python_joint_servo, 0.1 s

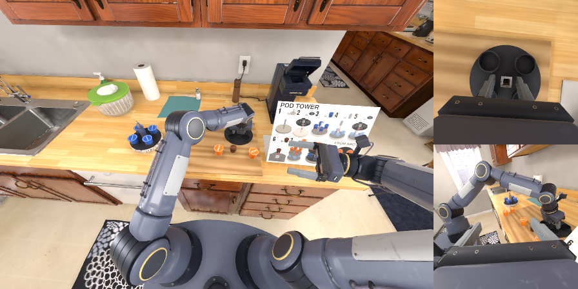R joints 33 0 -6 119 54 92 52, 332 -218 1163, 26 95 -18, 96 -28 -7, 110. L joints -26 68 8 56 -45 53 51, 650 -78 942, 39 0 -92, 0 -100 0, 46. Torso joints 539. Base. Camera 49 4 1548, 63 5 -77, 8 -100 0
right.servo_j([0.582, 0.007, -0.107, 2.078, 0.941, 1.610, 0.908])
right.gripper.move(0.110)
left.servo_j([-0.452, 1.180, 0.133, 0.974, -0.788, 0.924, 0.890])
left.gripper.move(0.046)
torso.move(0.539)
base.move(0.000, 0.000, 0.000)

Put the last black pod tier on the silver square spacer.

left.gripper.move(0.017)
